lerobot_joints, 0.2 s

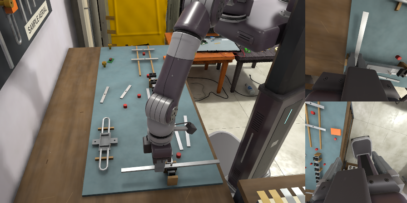R joints -42 30 16 105 0 30 42, 343 67 260, 0 0 -100, 0 -100 0, 94. L joints 118 82 2 58 -1 39 -52, -180 647 70, -1 0 -100, 90 -43 0, 11. Torso joints 833. Base. Camera -537 903 667, 66 -42 -63, -53 -85 2
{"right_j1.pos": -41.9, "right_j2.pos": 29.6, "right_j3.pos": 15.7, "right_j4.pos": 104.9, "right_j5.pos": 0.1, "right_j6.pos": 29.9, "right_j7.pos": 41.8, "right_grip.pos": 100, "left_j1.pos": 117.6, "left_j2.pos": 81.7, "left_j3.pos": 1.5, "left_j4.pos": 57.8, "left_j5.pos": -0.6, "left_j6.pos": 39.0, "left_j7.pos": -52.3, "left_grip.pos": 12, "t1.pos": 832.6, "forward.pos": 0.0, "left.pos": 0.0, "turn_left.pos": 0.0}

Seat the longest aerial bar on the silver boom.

{"right_j1.pos": -42.0, "right_j2.pos": 29.6, "right_j3.pos": 15.6, "right_j4.pos": 104.8, "right_j5.pos": 0.0, "right_j6.pos": 30.0, "right_j7.pos": 41.9, "right_grip.pos": 100, "left_j1.pos": 117.6, "left_j2.pos": 82.1, "left_j3.pos": 1.5, "left_j4.pos": 57.5, "left_j5.pos": -0.6, "left_j6.pos": 38.9, "left_j7.pos": -52.4, "left_grip.pos": 0, "t1.pos": 832.3, "forward.pos": 0.0, "left.pos": 0.0, "turn_left.pos": 0.0}
